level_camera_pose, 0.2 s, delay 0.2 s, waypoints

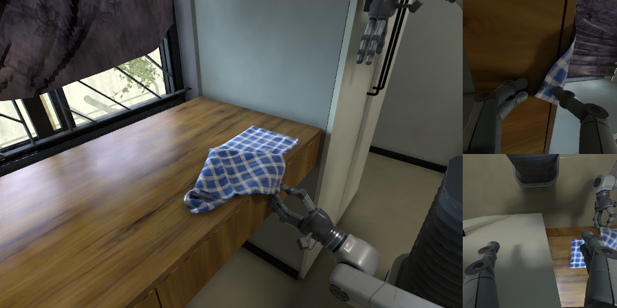R 387 162 775, 0 100 0, -62 0 -78, 126, tips 0 -75 146, 12 74 147, -12 74 147. L 120 470 544, -71 -35 61, 26 -94 -23, 39, tips 0 29 145, 12 -27 146, -12 -27 146. Camera 1250, -1 53 85, 100 2 0
R597540444500600500438500422126t500500500i500500500m500500500 L530618386429465561526406477039t500500500i500500500m500500500

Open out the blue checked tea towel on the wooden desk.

L530614386428468562524405479039
